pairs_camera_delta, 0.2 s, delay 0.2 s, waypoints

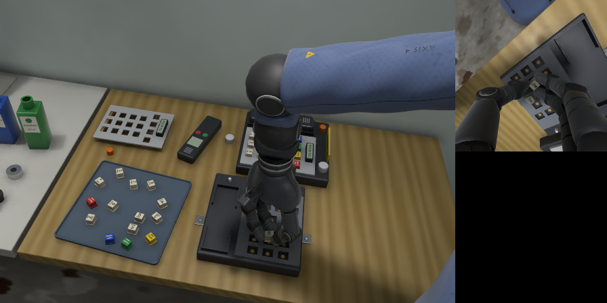R 87 163 886, 3 77 63, -65 -47 60, 8, tips 0 -15 177, 15 15 179, -15 16 178. Base. Camera 806, 6 -70 -71

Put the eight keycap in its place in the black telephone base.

position x=+1 y=-1 z=+0 rotation rx=-0.3 ry=-0.3 rz=-0.1 grip=-8 thumb thumb_x=+0 thumb_y=+3 thumb_z=-1 index index_x=+0 index_y=-3 index_z=-1 middle middle_x=+0 middle_y=-1 middle_z=+0 | base forward=+0 left=+0 turn_left=+0.0
